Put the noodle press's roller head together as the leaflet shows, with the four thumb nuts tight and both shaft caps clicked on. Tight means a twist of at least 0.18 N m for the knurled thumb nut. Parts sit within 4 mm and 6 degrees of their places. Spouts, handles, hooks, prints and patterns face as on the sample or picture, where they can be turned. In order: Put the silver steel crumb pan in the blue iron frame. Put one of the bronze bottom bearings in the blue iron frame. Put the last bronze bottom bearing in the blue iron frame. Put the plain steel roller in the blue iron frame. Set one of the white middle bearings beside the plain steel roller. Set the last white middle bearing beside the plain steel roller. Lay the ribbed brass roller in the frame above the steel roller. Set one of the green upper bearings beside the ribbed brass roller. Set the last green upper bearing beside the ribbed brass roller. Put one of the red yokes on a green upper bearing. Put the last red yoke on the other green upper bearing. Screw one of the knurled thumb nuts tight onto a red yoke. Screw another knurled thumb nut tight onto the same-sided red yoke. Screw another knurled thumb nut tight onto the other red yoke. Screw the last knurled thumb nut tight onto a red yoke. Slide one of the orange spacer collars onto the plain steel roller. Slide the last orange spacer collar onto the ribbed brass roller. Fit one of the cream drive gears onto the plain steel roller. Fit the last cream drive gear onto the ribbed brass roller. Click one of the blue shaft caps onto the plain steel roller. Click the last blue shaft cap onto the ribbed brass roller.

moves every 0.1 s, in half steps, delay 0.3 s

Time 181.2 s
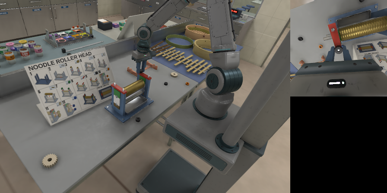C539 R510638468501600500417500444025e568516448

hold
hold
R497500501500542500500
R497500501500588500500
R497500501500606500500
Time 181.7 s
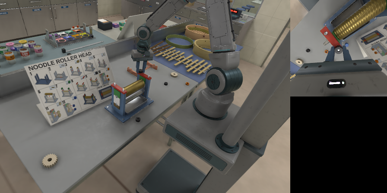C539 R510638468501600500405501468025e566515446

R499500502500608500500e484496478
R499500502500606500500
R499500502500600500500
R499500502500562500500
R499500502500522500500
